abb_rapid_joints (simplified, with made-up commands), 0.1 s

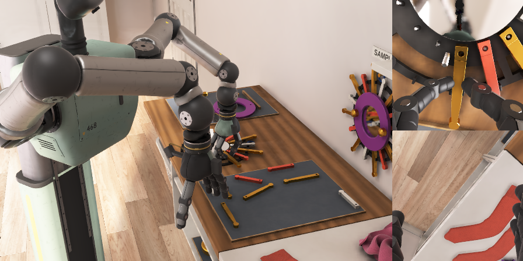R joints 126 20 -115 109 -69 28 87, 479 -74 269, 0 0 -100, 0 100 0, 126, tips 0 -75 145, 23 74 147, 0 74 147, -23 74 147. L joints 78 119 -109 122 -60 -9 -30, 184 547 31, 2 -3 -100, 49 87 -1, 7, tips 0 14 144, 23 -78 145, 0 -11 146, -23 -87 141. Torso joints 704. Base. Camera 1048 -889 939, -52 74 -43, 83 56 -4
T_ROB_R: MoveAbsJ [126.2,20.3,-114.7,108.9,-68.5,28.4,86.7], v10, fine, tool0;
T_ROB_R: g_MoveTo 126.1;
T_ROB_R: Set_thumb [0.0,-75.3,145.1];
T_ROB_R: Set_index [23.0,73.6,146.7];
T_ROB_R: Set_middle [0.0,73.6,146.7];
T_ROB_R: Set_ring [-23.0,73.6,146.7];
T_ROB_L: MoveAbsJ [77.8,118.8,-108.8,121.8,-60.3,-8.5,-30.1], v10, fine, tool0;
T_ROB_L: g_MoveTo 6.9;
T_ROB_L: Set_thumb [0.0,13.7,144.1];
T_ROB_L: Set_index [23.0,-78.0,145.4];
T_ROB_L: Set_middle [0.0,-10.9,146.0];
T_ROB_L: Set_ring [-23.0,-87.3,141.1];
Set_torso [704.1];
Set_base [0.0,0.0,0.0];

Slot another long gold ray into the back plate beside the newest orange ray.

T_ROB_L: MoveAbsJ [77.7,118.3,-109.7,121.4,-59.4,-8.8,-30.3], v40, fine, tool0;
T_ROB_L: g_MoveTo 0.0;
T_ROB_L: Set_thumb [0.0,-1.7,137.5];
T_ROB_L: Set_index [23.0,-78.5,144.9];
T_ROB_L: Set_middle [0.0,13.1,133.0];
T_ROB_L: Set_ring [-23.0,-88.2,140.4];
